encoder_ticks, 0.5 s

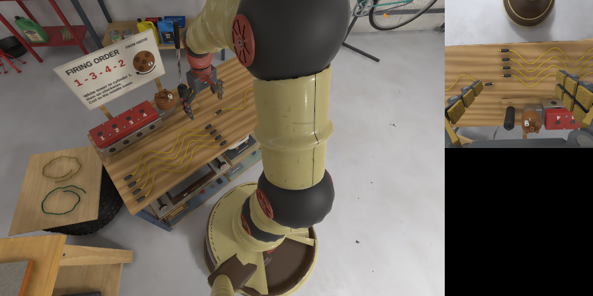R joints 15 -1 22 107 0 51 -15, 482 -123 328, 0 0 -100, 0 100 0, 132. Torso joints 267. Base. Camera 27 151 960, 37 -30 -88, -62 -79 0
2223,2038,2304,3269,2048,2628,1873,132,267,0,0,2048

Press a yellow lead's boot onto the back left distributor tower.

2230,2072,2314,3249,2051,2610,1965,92,267,0,0,2048
